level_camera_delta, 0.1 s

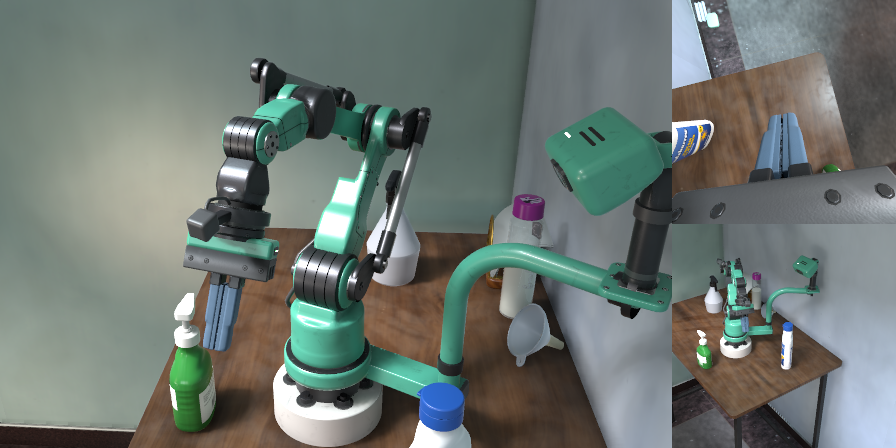R -107 371 524, -17 90 -40, -98 -12 16, 0. Camera 636, 0 44 90, 100 0 0

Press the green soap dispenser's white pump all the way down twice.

R466507548504531496505
